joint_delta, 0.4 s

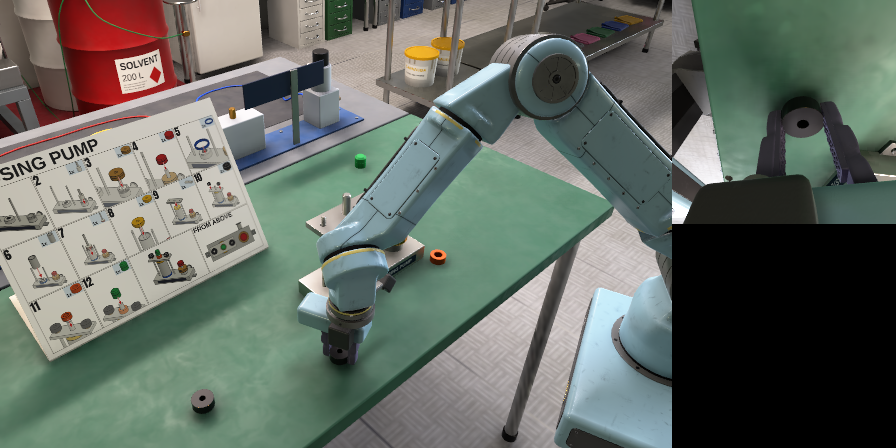R joints -16 43 28 100 -41 51 -50, 496 301 21, 0 0 -100, 100 7 0, 30. Torso joints 516. Base. Camera 241 816 693, 38 -71 -59, -88 -48 0

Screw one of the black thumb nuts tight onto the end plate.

R530422539445513652370491 B500500500
